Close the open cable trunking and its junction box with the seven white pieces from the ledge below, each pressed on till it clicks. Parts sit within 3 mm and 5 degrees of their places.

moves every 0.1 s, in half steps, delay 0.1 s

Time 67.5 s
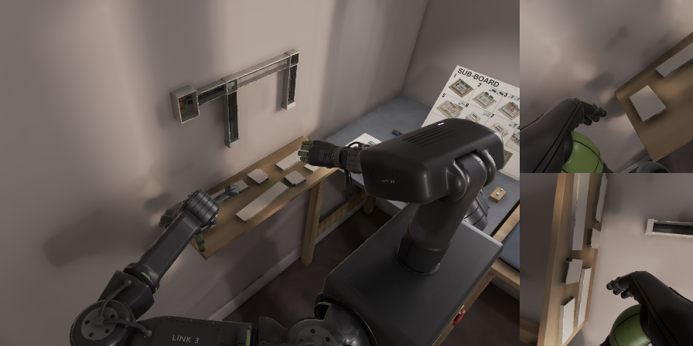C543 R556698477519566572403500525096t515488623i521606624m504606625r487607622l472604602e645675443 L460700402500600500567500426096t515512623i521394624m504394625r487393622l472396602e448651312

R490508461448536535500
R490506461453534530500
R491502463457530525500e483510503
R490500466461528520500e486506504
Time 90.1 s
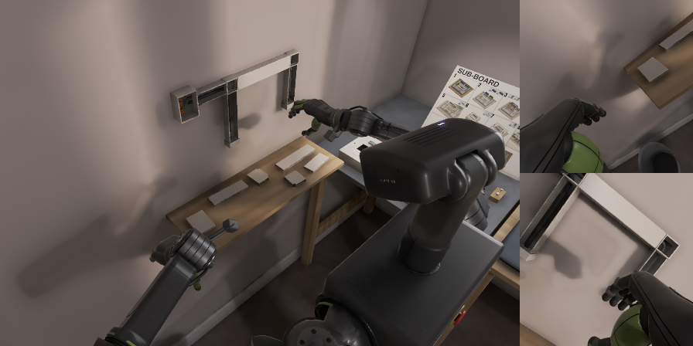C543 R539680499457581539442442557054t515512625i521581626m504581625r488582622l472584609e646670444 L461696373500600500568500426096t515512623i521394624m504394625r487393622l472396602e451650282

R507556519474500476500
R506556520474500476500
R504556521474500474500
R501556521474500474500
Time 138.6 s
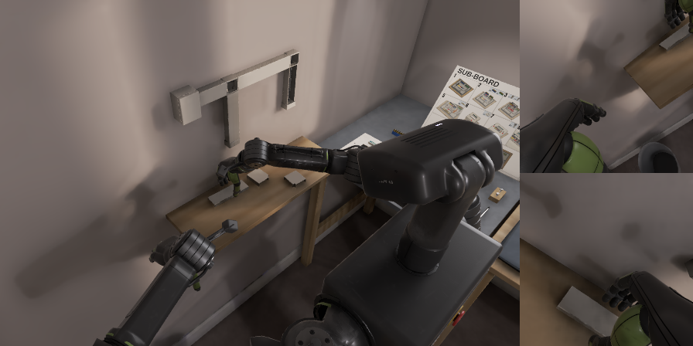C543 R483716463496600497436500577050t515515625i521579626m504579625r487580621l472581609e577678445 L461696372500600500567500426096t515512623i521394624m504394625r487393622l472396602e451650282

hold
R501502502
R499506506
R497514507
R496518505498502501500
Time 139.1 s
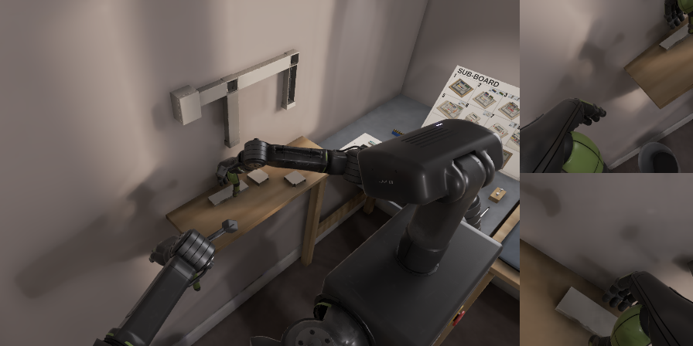C543 R482717464496600497436500577050t515515625i521579626m504579625r487580621l472581609e577678445 L461696372500600500568500426096t515512623i521394624m504394625r487393622l472396602e451650282

R499518503
R502516503500500500500e499502498
R502512503e497498499
R502506503
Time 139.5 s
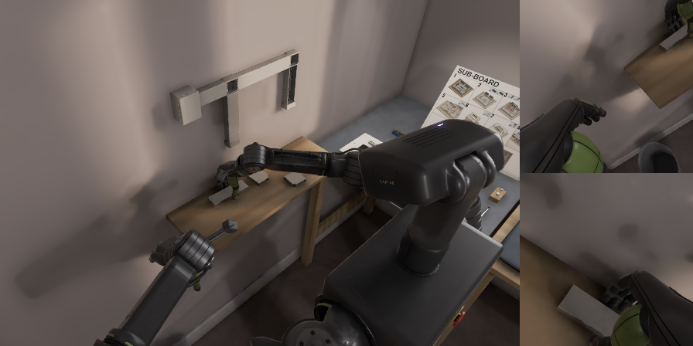C543 R482721464496600497436500577049t515515625i521579626m504578625r487580621l472581609e577679444 L461696372500600500568500426096t515512623i521394624m504394625r487393622l472396602e451650282

Rm501502500
Rm501503500
Rt500506500i500494500m500496500r500494500l500495500
R501500502i500489500r500489500l500490500
Ri500494500m500495500r500495500l500495500
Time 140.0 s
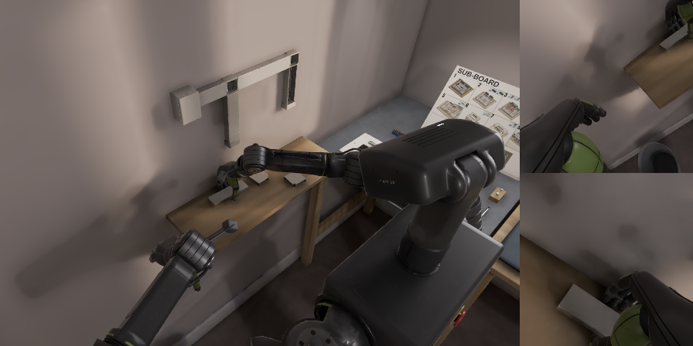C543 R482722464495600497436499577047t515516625i521578626m504577625r487578622l472580609e577679444 L461696372500600500568500426096t515512623i521394624m504394625r487393622l472396602e451650282

Rt500505500m500495501r500495500l500496500
Rt500501499i500498499m500499500r501500500l500496500
Rt501517496i500488497m500497499r500498500l500495500
Rt503534489i500480494m500493497r500496499
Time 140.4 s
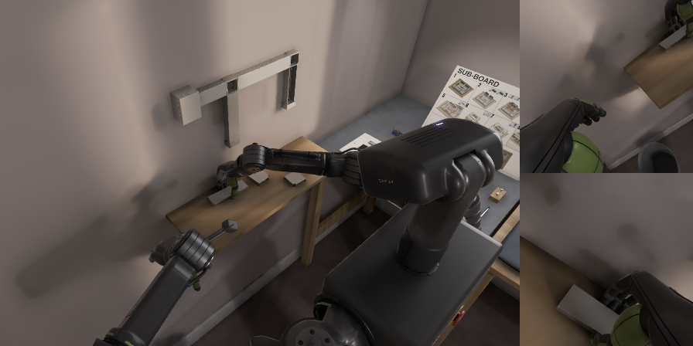C543 R481722465496600497436500577039t515519625i521572626m504572626r487571622l472572609e577679444 L461696372500600500567500426096t515512623i521394624m504394625r487393622l472396602e451650282

Rt505545482i500474492m500489496r500494498
Rr501493498
R503496498i499473491m501488496l500498500
R504488500t503540484i498474492m501489497r500495499
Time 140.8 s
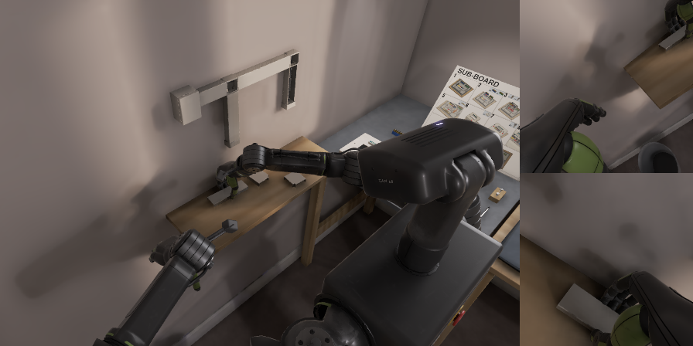C543 R481722465496600497436500577035t516522624i522571625m504572624r487571621l472569609e577679444 L461696372500600500568500426096t515512623i521394624m504394625r487393622l472396602e451650282

R503474501t502535488i498478494m500491498
R503460501t501530490i499481495m500492498r500496499
R502462499t500525493i499483496m500493498
R503468501t499521494i500485496m500495498r501497500
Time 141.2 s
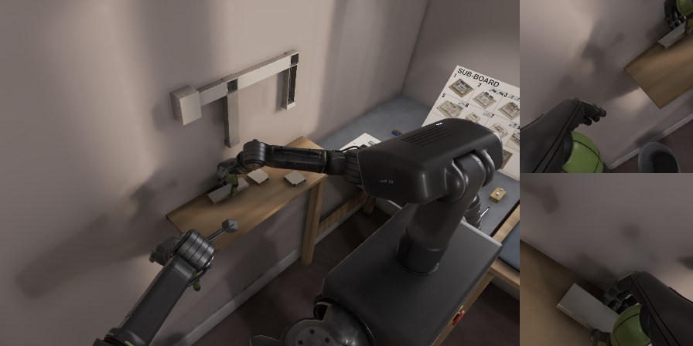C543 R482718464496600496436500577035t516521624i521572626m504572625r487571621l472567610e576678445 L461696372500600500567500426096t515512623i521394624m504394625r487393622l472396602e451650282

R502482499t499519496i500486497m500495499
Rt499517496i500487497m500496499r500498500
Rt500521495i499486497m500495499r500496499
Rt501523495i499486497
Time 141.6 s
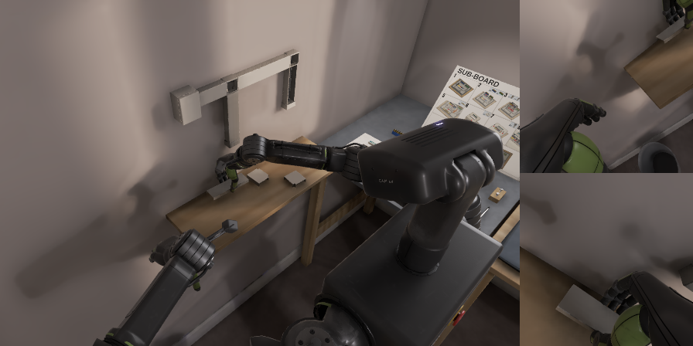C543 R481714464496600496436500577036t515520624i521571626m504571625r488571622l472567610e576676445 L461696372500600500568500426096t515512623i521394624m504394625r487393622l472396602e451650282

R504496500t502527492i499483495m500494498
R510486496t502528492
R517472489
R529452482502498499500m501494498r500496499
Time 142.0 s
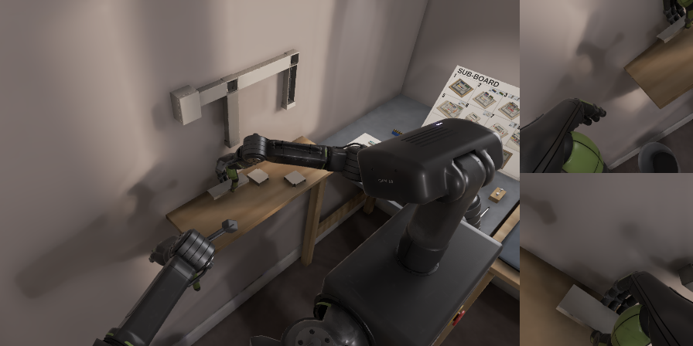C543 R482713464496600496436500577036t515520624i520571625m504571625r488571622l472567610e577676446 L461696372500600500568500426096t515512623i521394624m504394625r487393622l472396602e451650282

R541436479504496500500
R548432479510492501500e533474522
R549436481516488499500e535470523
R547444485522484498500
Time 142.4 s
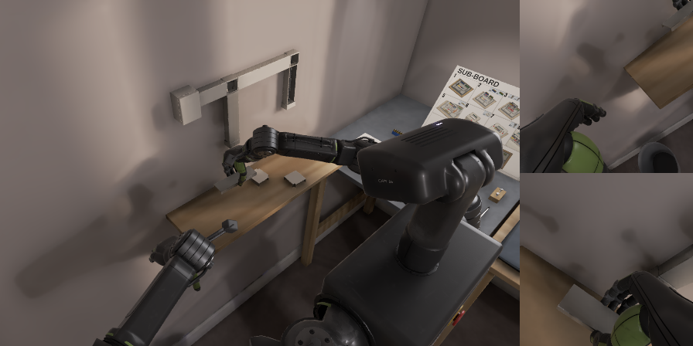C543 R489701460496600501434497575036t515520624i520571625m504571625r487571621l472567610e582672449 L461696372500600500567500426096t515512623i521394624m504394625r487393622l472396602e451650282

R544452491527480497500
R542458495528478496500
R543462497528478496500t501527493i500484496
R545462500529478498500
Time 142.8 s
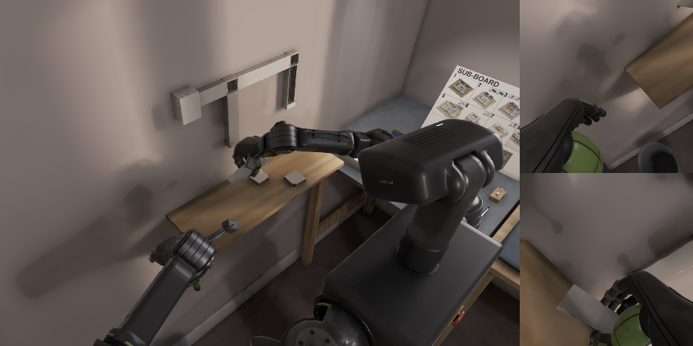C543 R498690458496598519424485563036t515520624i520571625m504571625r487571621l472567610e591667453 L461696372500600500568500426096t515512623i521394624m504394625r487393622l472396602e451650282

R546462502529478498500
R547466504529478498500
R546468506529478498500t501526493m500495499
R547468511529478498500
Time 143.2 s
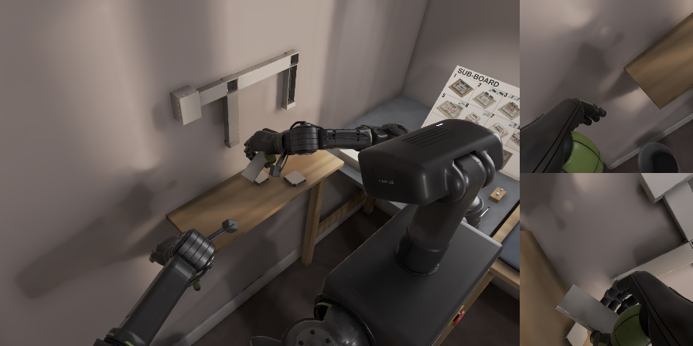C543 R508682459493591540415474545036t515520624i521571625m504571625r487571621l472567610e601664455 L461696372500600500567500426096t515512623i521394624m504394625r487393622l472396602e451650282

R546470514529478498500
R547472515529478498500t500525493i500485496
R547474515529476498500t500524494
R547474518529476498500
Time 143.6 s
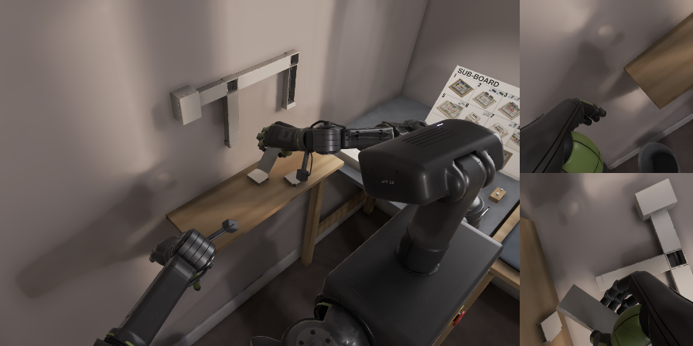C543 R517676463487580558408468524036t515520624i521571625m504571625r487571621l472567610e616661456 L461696373500600500567500426096t515512623i521394624m504394625r487393622l472396602e451650282

R546476521529478498500
R545478524528478499500
R545478526528478499500
R542478530531478500500
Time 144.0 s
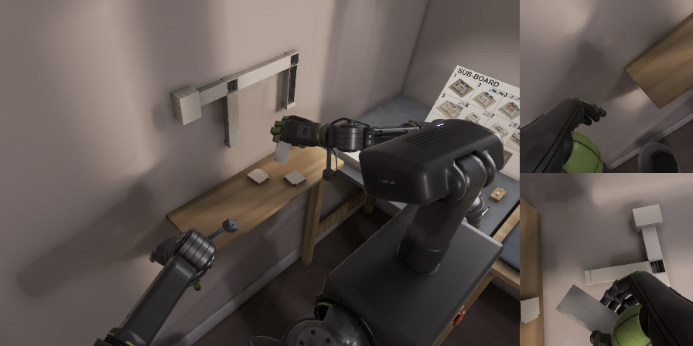C543 R527670468477566571405467500036t515520624i521571625m504571625r487571621l472567610e633658452 L461696373500600500568500426096t515512623i521394624m504394625r487393622l472396602e451650282

R542480533531478500500
R540484534529478498500
R538484535529478498500
R536484539529478498500
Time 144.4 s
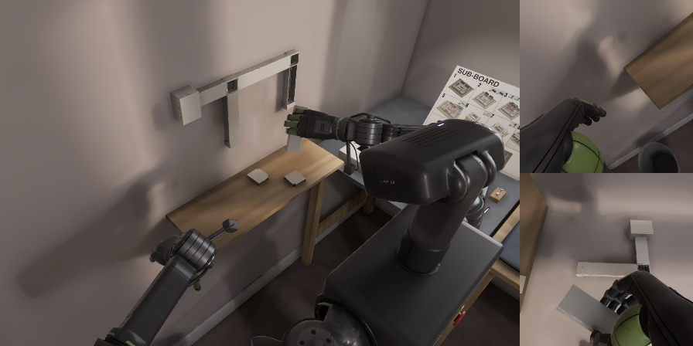C543 R535666475466549580407472477036t515520624i521571625m504571625r487571621l472567610e650655445 L461696373500600500568500426096t515512623i521394624m504394625r487393622l472396602e451650282

R533486541528478499500
R526488538525480499500
R520490532521484499500
R517490527521486499500
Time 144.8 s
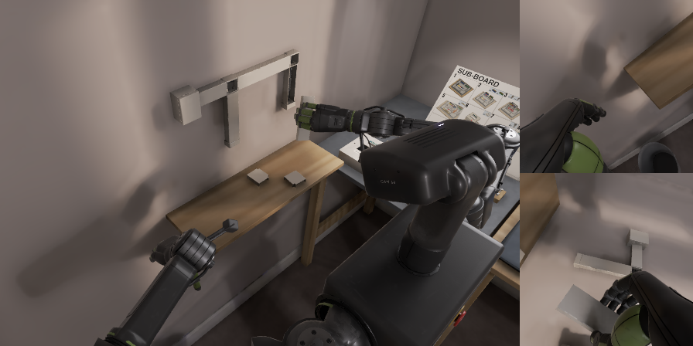C543 R542663484454534582411480458036t515520624i521571625m504571625r487571621l472567610e659652438 L461696373500600500568500426096t515512623i521394624m504394625r487393622l472396602e451650282

R511492521516488499500
R508494516512492500500
R507496515509494499500t501525493
R506496513509494499500
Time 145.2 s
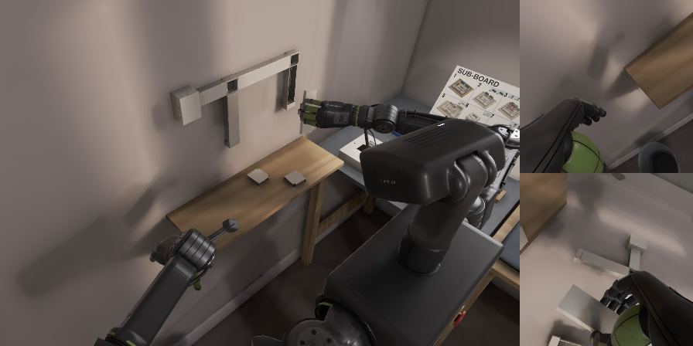C543 R544661489447525581415486449036t515520624i521571625m504571625r487571621l472567610e661652437 L461696373500600500568500426096t515512623i521394624m504394625r487393622l472396602e450650282

R506494513509494499500
R506496513511494498500t502527493i499484496m500494498
R507496515512492500500
R506494525513490499500
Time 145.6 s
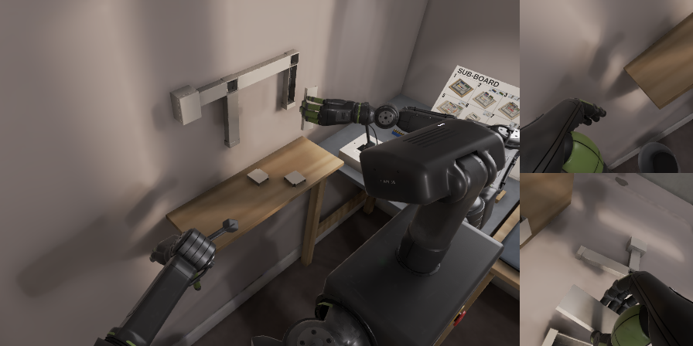C543 R545660492444520580417490444036t515520624i521571625m504571625r487571621l472567610e661652437 L461696373500600500567500426096t515512623i521394624m504394625r487393622l472396602e450650282

R502492537516488499500t501526493
R497492544519486500500
R488492557519486500500
R480490569514490500500e446538534
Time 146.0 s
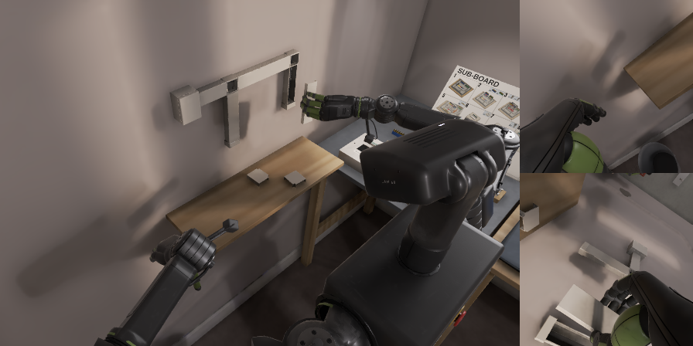C543 R546659500437512577423497437036t515520624i521571626m504571625r487570621l472567610e658654439 L461696373500600500567500426096t515512623i521394624m504394625r487393622l472396602e451650282

R473492566510494501500e439546534
R471496556e440540528
R478494537e455526519
R486496518
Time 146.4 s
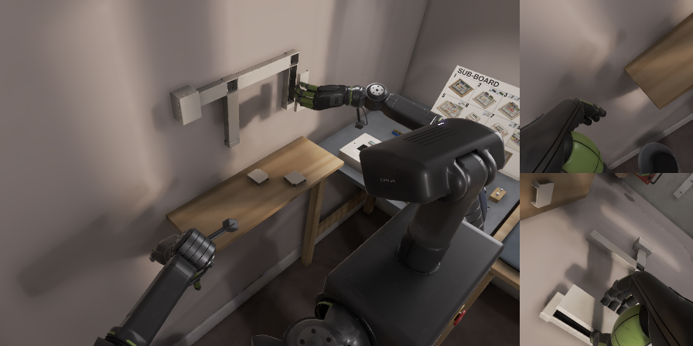C543 R540658514432506574426502432036t515520624i521571626m504571625r487570621l472567610e645662446 L461696373500600500568500426096t515512623i521394624m504394625r487393622l472396602e451650282

R494496506
hold
hold
hold
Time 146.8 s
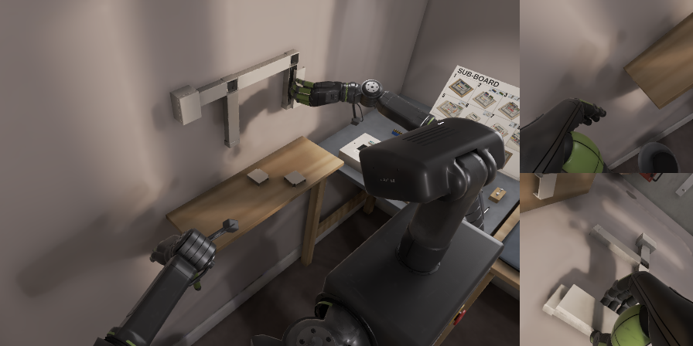C543 R539658517433506574426502433036t515520624i521571626m504571625r487570621l472567610e642664448 L461696373500600500567500426096t515512623i521394624m504394625r487393622l472396602e451650282

hold
hold
R500496496
R499496494
Rt500525493i500485496
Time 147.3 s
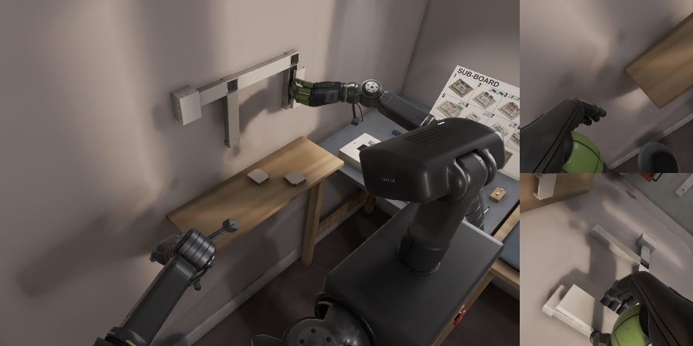C543 R538658517433506574426502433036t515520624i521571626m504571625r487570621l472567610e642664448 L461696373500600500568500426096t515512623i521394624m504394625r487393622l472396602e451650282

hold
hold
R493496500504504500500
R485492502507510500500
R482494502508518502500e494510501
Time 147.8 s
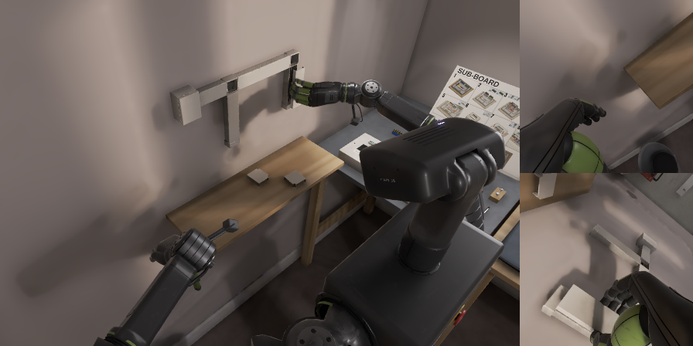C543 R538658517434505575425503434036t515520624i521571625m504571625r487571621l472567610e642664448 L461696373500600500567500426096t515512623i521394624m504394625r487393622l472396602e451650282

R485496502508520505500e497510499
R490498504505512504500
R494496506
R498498504
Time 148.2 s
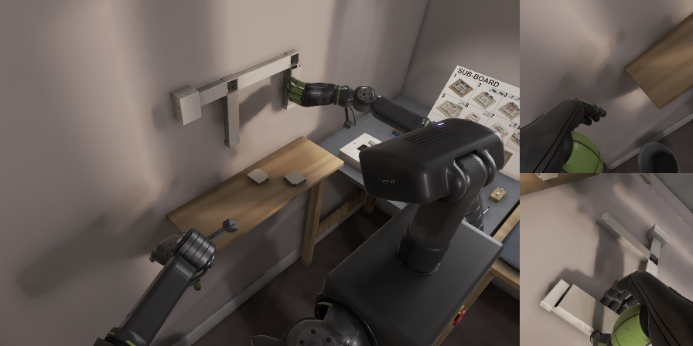C543 R535657519443500582418504443036t515520624i521571625m504571625r487571621l472567610e641665448 L461696373500600500568500426096t515512623i521394624m504394625r487393622l472396602e451650282

R502498503
R504498502
R504500502
R503500501
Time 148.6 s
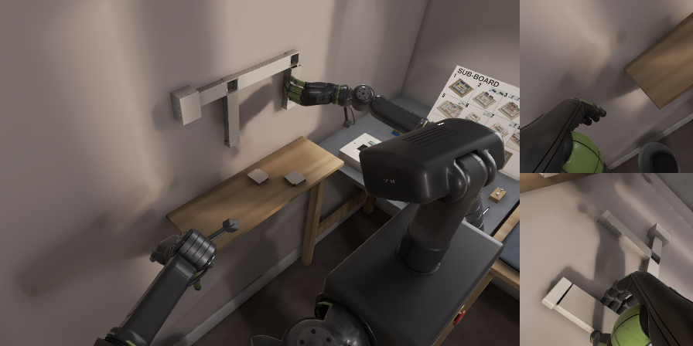C543 R535657520443500582418504443036t515520624i521571625m504571625r487570621l472567610e640666449 L461696373500600500567500426096t515512623i521394624m504394625r487393622l472396602e451650282

R503504501500500500500t500526493i499483496
R503504501499496498500
R502502503498492497500
R499500506495488496500
